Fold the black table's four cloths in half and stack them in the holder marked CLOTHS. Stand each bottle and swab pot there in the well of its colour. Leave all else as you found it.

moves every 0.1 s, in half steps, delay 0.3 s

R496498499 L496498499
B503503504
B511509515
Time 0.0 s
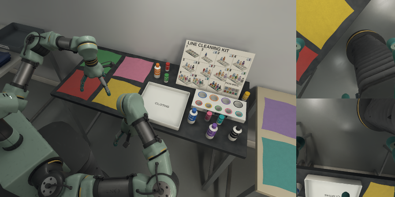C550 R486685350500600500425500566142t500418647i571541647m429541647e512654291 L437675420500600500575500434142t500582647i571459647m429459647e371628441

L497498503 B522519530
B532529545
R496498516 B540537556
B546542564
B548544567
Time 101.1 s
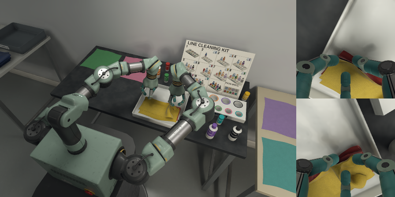C550 R544722431504599490515489402027t500478646i519511646m481511646e559658368 L502723447490599496577510563028t500521647i519489647m481489647e444658419

R494460489520498493500 L492462488518502492500
R494462489518498492500 L492464486518502492500
R494466489517500494500 L492466486515500493500
R494468489515500495500 L494468489515500493500
R495474492513498494500 L494472489513500494500
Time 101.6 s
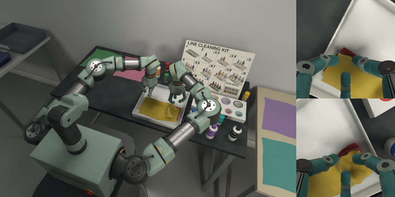C550 R543715430508600502516501401027t500478646i519511646m481511646e562654362 L502715446495600508578499563028t500521647i519489647m481489647e437649421

R496478494510498495500 L494478493510502495500
hold
hold
hold
hold
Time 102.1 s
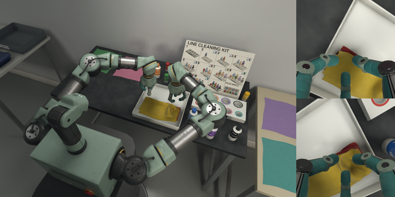C550 R543710429512598513517510402027t500478646i519511646m481511646e565652357 L501710445499598518578489562028t500521647i519489647m481489647e432643422

R494500489497500501500t500504500i497498500m503498500
R491504479494500504500i496498500m504498500
R486510469491500507500t500504500i496498500
R485512462490500509500t500504500i496498500m504498500
R484516458489500511500t500502500i498499500m502499500
R484516453489502511500t500506497i491495496m508495496
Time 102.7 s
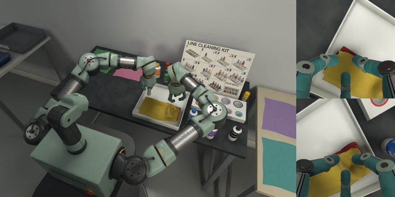C550 R543709428512598513517511402022t500481646i517510647m483510646e566652356 L501709445500598519578488561028t500521647i519489647m481489647e432642422

R483518450487502512500t500502500i498499500m502499500
R481520450487502512500t500507497i491495495m509495495
R483526455488500510500t500513494i484491490m516491490
R485530460491500507500t500501500i499499500m501499500
R489534468494500504500t500504498i494496497m506497497
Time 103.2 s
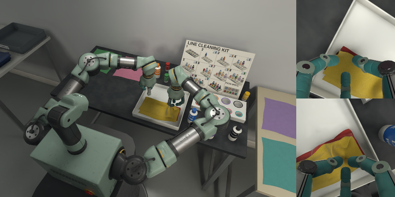C550 R540713420505600506516505401008t500487645i510506645m490506644e568654353 L501709445500598519578489561028t500521647i519489647m481489647e432642422

R493536474t500494503i506504504m494504504
R495536479
R498532484
R499528487
R501522487
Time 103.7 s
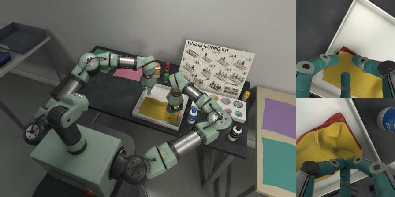C550 R537719412500600500516500401000t500491644i507503644m493504643e571658350 L501709445500598519578489561028t500521647i519489647m481489647e432642422

R502520488
R504518489
R505518487
R505518487
R505516487
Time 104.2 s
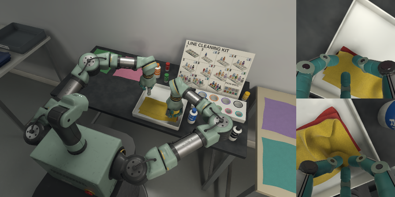C550 R538725409500600500515500401011t500486646i512507647m488507646e572662348 L501709445500598519578489561028t500521647i519489647m481489647e432642422

R504516489
R503510493
hold
R499500497
hold
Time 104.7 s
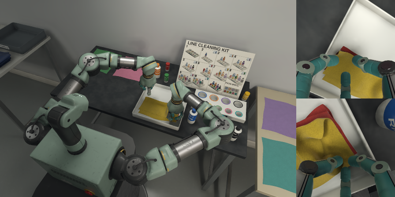C550 R539729407500600500515500401011t500486646i512507647m488507646e573664346 L501709445500598519578489561028t500521647i519489647m481489647e432642422

hold
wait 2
R497496501485506499500
R495494502474512496500
R494494504461518496500
R494492504459522495500
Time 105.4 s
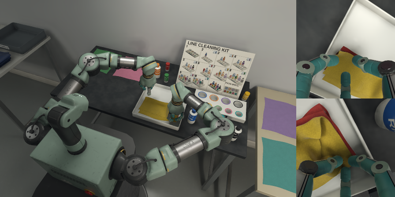C550 R540730407500600500515500401011t500486646i512507647m488507646e574664346 L501709445500598519578489561028t500521647i519489647m481489647e432642422

R496494499467520498500
R500494494479518498500
R502496490489516500500
R502498488496514499500
R501498485498514499500
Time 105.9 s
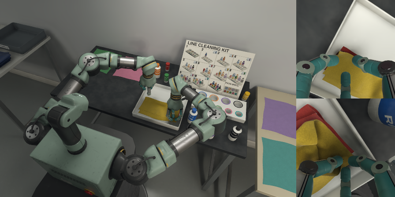C550 R539729407501597477504477403011t500486646i512507647m488507646e568661356 L501709445500598519578489561028t500521647i519489647m481489647e432642422

R501498487500514500500
R501498487500514500500
R501498487500514500500
R502496488500514500500
R502496488500514500500
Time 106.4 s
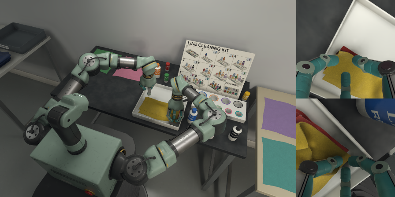C550 R540729405498597474494474404011t500486646i512507647m488507646e568662356 L501709445500598519578488561028t500521647i519489647m481489647e432642422

R502496488500514500500
R501498487500514500500
hold
Ri502501500
Ri503501501
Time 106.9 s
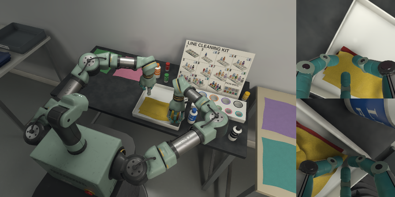C550 R540729403496597474486474405011t500486646i511506646m488507646e570663354 L501709445500598519578488561028t500521647i519489647m481489647e432642422

hold
Ri504502502
hold
R499496497i505502502
R498486499
R497472503i505502502
R496460511504496500500
R493454519509490499500i501500500
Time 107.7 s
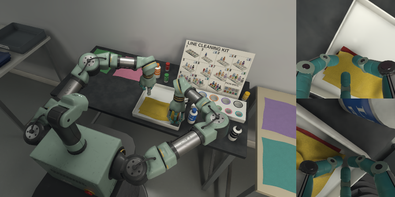C550 R541729402495596474482474405011t500486646i511506646m488507646e570663352 L501709445500598519578489561028t500521647i519489647m481489647e432642422

R489456528513482499500i498499499
R489462534520474499500
R489466539522470500500
R491470541524468499500
R491470541524468499500i499500500
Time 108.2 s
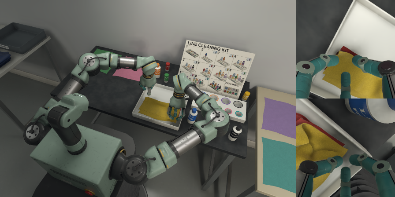C550 R540722405496598478487478403013t500486646i514507647m488507646e569659353 L501709445500598519578489561028t500521647i519489647m481489647e432642422

R489474539524470499500
R491476535522474500500
R491480529517478500500
R495484519
R496490509506492500500
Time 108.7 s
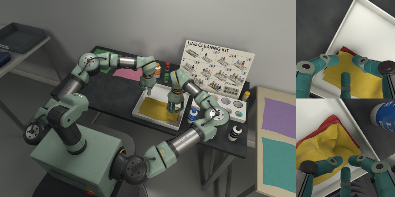C550 R539717413500600492506492400012t500486646i513507647m488507646e568656354 L501709445500598519578489561028t500521647i519489647m481489647e432642422

hold
hold
hold
R496502499496504499500
R494506500492510499500
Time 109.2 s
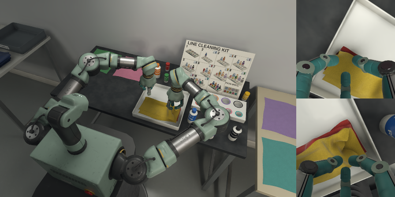C550 R538715417500600500516500401012t500486646i512507647m488507646e568656354 L501709445500598519578489561028t500521647i519489647m481489647e432642422

R490512503485516499500
R490514503481520499500
R490516505477524500500
R492516505477526500500
R490520505475526499500
R492522503477526500500
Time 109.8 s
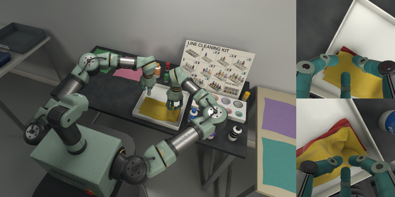C550 R537717417500600494509494401012t500486646i512507647m488507646e566656357 L501709445500598519578488561028t500521647i519489647m481489647e432642422

R494532500481522499500
R499540497487518499500
R501544496492514499500
R504540495496510500500
R504528495498508499500
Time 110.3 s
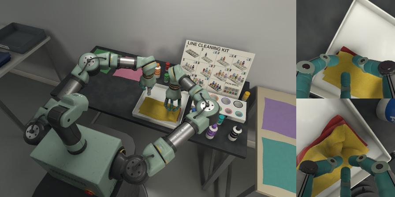C550 R536721418498598478492478403012t500486646i512507647m488507646e561657365 L501709445500598519578489561028t500521647i519489647m481489647e432642422

R507516494
R507506492
R508500490500500500500
R511498489
R510496491
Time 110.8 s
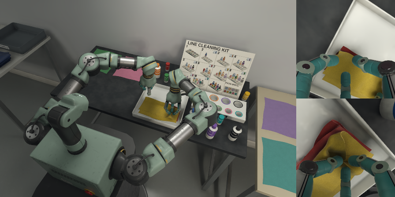C550 R537729417496597475485474405012t500486646i512507647m488507646e562662366 L501709445500598519578489561028t500521647i519489647m481489647e432642422

R510498491t500500501
R510498491
R510498491
R510498491
R508498490
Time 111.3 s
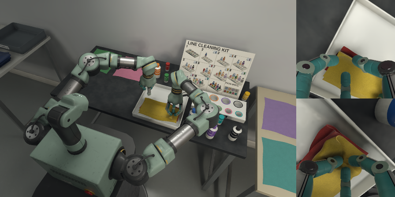C550 R540729416496597475485474405012t500486646i512507647m488507646e563662364 L501709445500598519578488561028t500521647i519489647m481489647e432642422

R508498490
R510498491
R510498491
R510498491
R508494490t500499500
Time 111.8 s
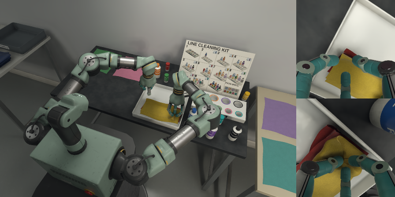C550 R542729414496597475485474404011t500486647i512507647m488507646e564662362 L501709445500598519578489561028t500521647i519489647m481489647e432642422

R505482491503496499500
R502468494507492498500
R496454499514488497500
R490450503520484497500
R484452509526480495500
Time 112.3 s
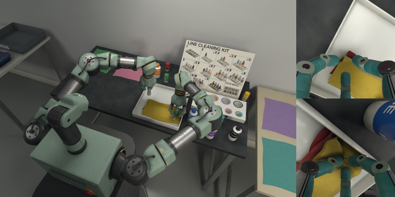C550 R544729413496597475485474404012t500486647i512507647m488507646e565662360 L501709445500598519578489561028t500521647i519489647m481489647e432642422

R480456514530478494500
R478462517533476493500
R476464519533476493500
R476466519533476493500
R476468517531478492500
